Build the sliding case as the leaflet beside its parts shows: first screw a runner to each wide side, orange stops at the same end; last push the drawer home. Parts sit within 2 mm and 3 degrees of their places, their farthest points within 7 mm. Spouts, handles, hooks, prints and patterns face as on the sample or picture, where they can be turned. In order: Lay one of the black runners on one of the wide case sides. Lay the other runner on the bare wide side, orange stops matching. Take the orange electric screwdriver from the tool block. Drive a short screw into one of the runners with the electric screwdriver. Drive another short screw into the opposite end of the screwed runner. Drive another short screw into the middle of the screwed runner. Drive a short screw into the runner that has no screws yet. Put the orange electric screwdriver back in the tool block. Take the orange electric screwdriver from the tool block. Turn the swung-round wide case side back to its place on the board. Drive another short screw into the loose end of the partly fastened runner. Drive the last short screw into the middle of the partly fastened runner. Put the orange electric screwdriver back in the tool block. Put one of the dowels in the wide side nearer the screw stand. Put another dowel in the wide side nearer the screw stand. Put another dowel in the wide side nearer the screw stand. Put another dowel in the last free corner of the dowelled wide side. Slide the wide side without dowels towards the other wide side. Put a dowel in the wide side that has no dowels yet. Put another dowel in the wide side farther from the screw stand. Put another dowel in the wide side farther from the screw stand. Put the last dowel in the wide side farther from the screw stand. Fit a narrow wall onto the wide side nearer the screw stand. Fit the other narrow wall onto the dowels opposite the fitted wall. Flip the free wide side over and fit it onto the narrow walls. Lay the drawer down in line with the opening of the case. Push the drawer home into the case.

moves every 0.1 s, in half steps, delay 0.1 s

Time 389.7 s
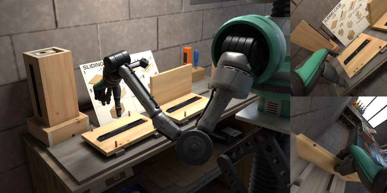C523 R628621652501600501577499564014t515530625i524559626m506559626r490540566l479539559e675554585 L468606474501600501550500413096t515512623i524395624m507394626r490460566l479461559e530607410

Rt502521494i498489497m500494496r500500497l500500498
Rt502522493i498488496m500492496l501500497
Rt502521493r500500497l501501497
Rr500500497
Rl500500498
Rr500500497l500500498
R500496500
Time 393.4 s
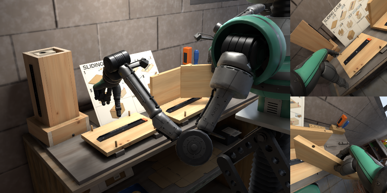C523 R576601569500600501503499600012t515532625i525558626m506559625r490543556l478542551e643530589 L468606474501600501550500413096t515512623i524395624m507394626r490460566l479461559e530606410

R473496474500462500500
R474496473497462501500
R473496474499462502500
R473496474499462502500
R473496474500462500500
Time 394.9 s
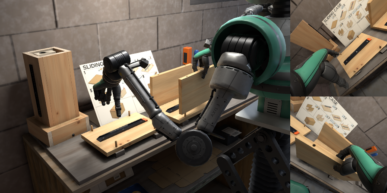C523 R559603554500600501431499573012t516532625i525558627m506559625r490543556l478542551e640531588 L468606474501600501550500413096t515512623i524395624m507394626r490460566l479461559e530607410

hold
R501496498499500502500
R500496500500502504500
R500496500502504505500
R500500500501504503500
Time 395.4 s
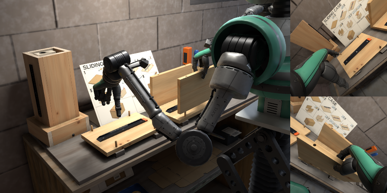C523 R559603554498600501432498573012t515532625i523558626m506559625r490543556l478542551e640531589 L468606474501600501550500413096t515512623i524395624m507394626r490460566l479461559e530607410

R500502500
R500502500
R500502500
R500502500t502520493i498487495m500493497
R500504500
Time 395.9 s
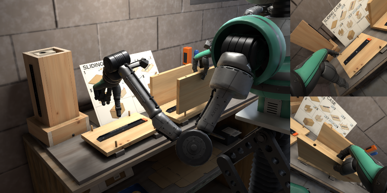C523 R559604554497600501433497574012t515532625i523558626m506559625r490543556l478542551e640532589 L468606474501600501550500413096t515512623i524395624m507394626r490460566l479461559e530607410

hold
R503504499
hold
hold
R500502500500500500500
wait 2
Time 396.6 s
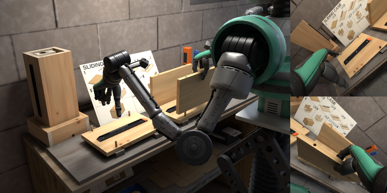C523 R559605554497600501433497574012t515532625i524558626m507559625r490543556l478542551e640532589 L468606474501600501550500413096t515512623i524395624m507394626r490460566l479461559e530607410

R501496498
R501488498
R498486499498496499500
R497488501498494499500
R499494502498496499500
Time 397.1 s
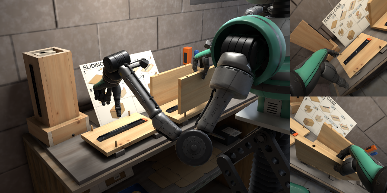C523 R559603554497600501432498574012t515532625i524558626m507559625r490543556l478542551e640532589 L468606474501600501550500413096t515512623i524395624m507394626r490460566l479461559e530607410

hold
R500500500
R500502500
R501502498
R501502498
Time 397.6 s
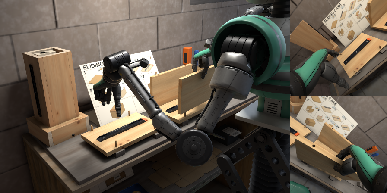C523 R559603554498600500431499573012t515532625i524558626m507559625r490543556l478542551e641532589 L468606474501600501550500413096t515512623i524395624m507394626r490460566l479461559e530607410

R501504498
R500504500
R500502500
R500504500
hold
hold
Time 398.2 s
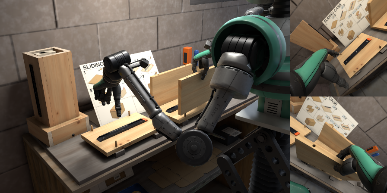C523 R559605554497600500431498573012t515532625i524558626m507559625r490543556l478542551e641533589 L468606474501600501550500413096t515512623i524395624m507394626r490460566l479461559e530607410

hold
R503496499i498488496e501492498
R503488499
R500486500501504503500
R500490500503508504500
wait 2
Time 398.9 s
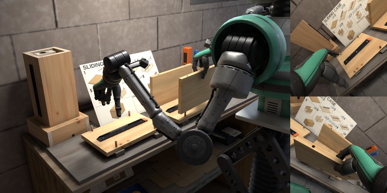C523 R559603554496600500433497574012t515532625i525558626m507559625r490543556l478542551e640532589 L468606474501600501550500413096t515512623i524395624m507394626r490460566l479461559e530606410

R501498498
R501502498
R500504500
R500502500
R500502500
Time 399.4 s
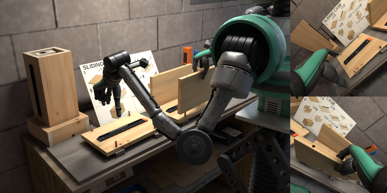C523 R559604554496600501434497575012t515532625i525558626m507559625r490543556l478542551e640532589 L468606474501600501550500413096t515512623i524395624m507394626r490460566l479461559e530606410

R501504498
hold
R501502498
R500502500
hold
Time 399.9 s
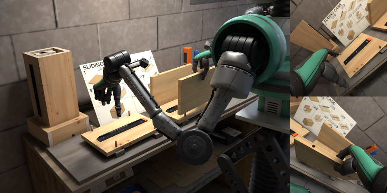C523 R559605554496600501434497575012t515532625i525558626m507559625r490543556l478542551e639532589 L468606474501600501550500413096t515512623i524395624m507394626r490460566l479461559e530606410

hold
R500494500
R500488500500502500500
R500486500502504501500
R498488499502504501500
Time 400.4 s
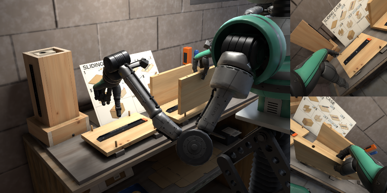C523 R559604554496600501435497576012t515532625i525558626m507559625r490543556l478542551e639532589 L468606474501600501550500413096t515512623i524395624m507394626r490460566l479461559e530606410

hold
R500496500500502500500
R502500501
R503502499t504520494m499492497
R501502498
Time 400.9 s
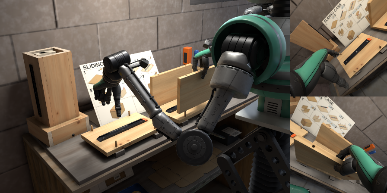C523 R559603554496600502436496577012t515532625i525558626m507559625r490543556l478542551e639532589 L468606474501600501550500413096t515512623i524395624m507394626r490460566l479461559e530606410

R501502498
R500504500
R500504500
R500502500
R500504500
hold
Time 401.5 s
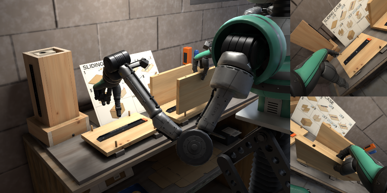C523 R559605554496600502436496577012t515532625i525558627m506559625r490543556l478542551e638532589 L468606474501600501550500413096t515512623i524395624m507394626r490460566l479461559e530606410

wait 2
R503496499
R503488499
R500488500499498502500e508490497
R500488500499494502500
hold
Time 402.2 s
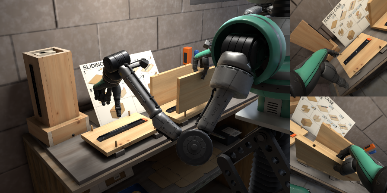C523 R559604554496600501436496577012t515532625i525558627m506559626r490543556l478542551e639532589 L468606474501600501550500413096t515512623i524395624m507394626r490460566l479461559e530606410

R500496500
R500500500
R500502500
R500502500
R500502500
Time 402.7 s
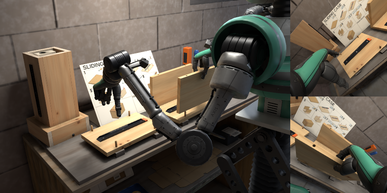C523 R559604554496600501434496575012t515532625i525558627m506559626r490543556l478542551e640532589 L468606474501600501550500413096t515512623i524395624m507394626r490460566l479461559e530607410

R501502498
R501504498
R500504500
R500502500
hold
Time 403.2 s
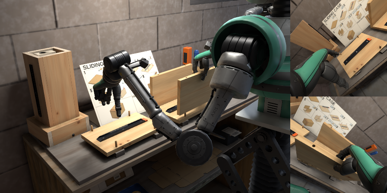C523 R559605554496600501434496575012t515532625i525558627m506559626r490543556l478542551e639532589 L468606474501600501550500413096t515512623i524395624m507394626r490460566l479461559e530607410

hold
R501504498
R500512500
R500522500
R500526500
R501528498500500500500
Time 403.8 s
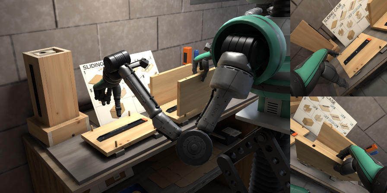C523 R559607554495600501434496575012t515532625i525558627m506559625r490543556l478542551e639534589 L468606474501600501550500413096t515512623i524395624m507394626r490460566l479461559e530607410

R501528498
R501528498
R502526501
R503528499
R503530499
